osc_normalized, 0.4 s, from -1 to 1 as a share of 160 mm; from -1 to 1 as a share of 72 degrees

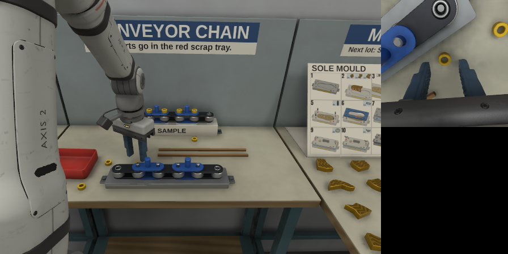R 483 -34 42, 0 0 -100, 48 88 0, 38. Camera -73 -183 457, 87 -1 -50, 0 -100 2

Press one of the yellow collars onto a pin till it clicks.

[0.002, 0.000, -0.137, 0.003, 0.000, 0.000, 0.30]
